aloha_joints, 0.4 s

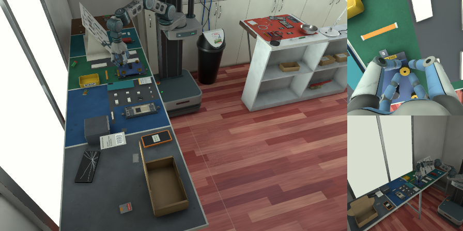R joints 50 3 50 58 1 71 -168, 470 -534 51, 0 0 -100, -41 91 0, 32, tips 0 -26 157, 25 0 157, 0 25 158, -26 0 158. Torso joints 579. Base. Camera 1876 -621 933, -67 22 -71, 31 95 0
[0.876, 0.050, 0.879, 1.018, 0.010, 1.246, -2.931, 0.20, 0.000, -0.026, 0.157, 0.025, 0.000, 0.157, 0.000, 0.025, 0.158, -0.026, 0.000, 0.158, 0.579, 0.000, 0.000, 0.000]

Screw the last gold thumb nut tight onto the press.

[0.875, 0.054, 0.879, 1.017, 0.008, 1.246, -2.919, 0.14, 0.000, -0.022, 0.157, 0.021, 0.000, 0.157, 0.000, 0.020, 0.158, -0.020, 0.000, 0.158, 0.579, 0.000, 0.000, 0.000]
